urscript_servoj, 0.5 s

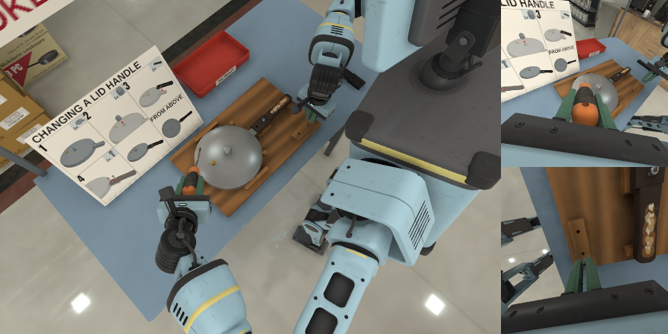R joints 91 21 -95 129 -108 91 28, 272 -45 50, 0 0 -100, 99 -15 0, 8. L joints 70 101 -64 118 -35 40 -68, 405 372 207, 47 -70 -53, -83 -56 1, 33. Torso joints 479. Base. Camera 147 487 952, 20 -29 -94, -83 -56 0
servoj([1.5880, 0.3695, -1.6642, 2.2573, -1.8850, 1.5889, 0.4801]) # right
rq_move(237) # right
servoj([1.2174, 1.7610, -1.1231, 2.0543, -0.6108, 0.7019, -1.1947]) # left
rq_move(179) # left
set_torso([0.479])
set_base([0.000, 0.000, 0.0000])

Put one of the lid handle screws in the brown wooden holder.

servoj([1.5802, 0.3582, -1.6718, 2.2429, -1.8957, 1.5841, 0.4783]) # right
rq_move(255) # right
servoj([1.2178, 1.7612, -1.1238, 2.0540, -0.6087, 0.7018, -1.1967]) # left
rq_move(254) # left
